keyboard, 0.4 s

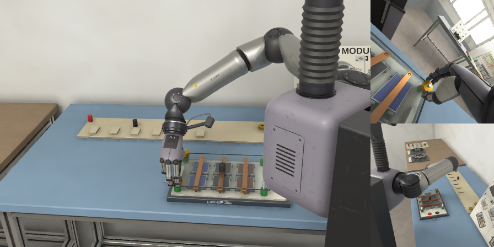R -54 639 956, 0 100 -3, -25 -3 -97, 22, tips 10 20 104, 20 56 106, 5 54 105, -8 37 47. Base. Camera 694, -2 45 89, 100 5 0

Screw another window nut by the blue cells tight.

> d1 w1 q38 z13 thumb 2 -4 0 index 0 5 -1 middle 0 6 0 ring 0 -2 5
